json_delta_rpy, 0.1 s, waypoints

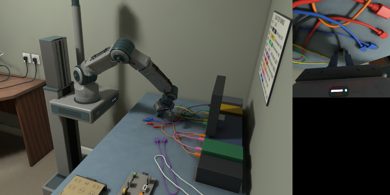R 496 113 20, -37 36 -86, -70 -71 0, 22. Base. Camera 838 -1073 710, -31 85 -43, 93 36 3

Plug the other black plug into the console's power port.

{"arm": {"position": {"x": 0.1, "y": 0.1, "z": -4.1}, "rotation": {"roll": -0.1, "pitch": -0.2, "yaw": 0.0}, "grip": 0.00}}
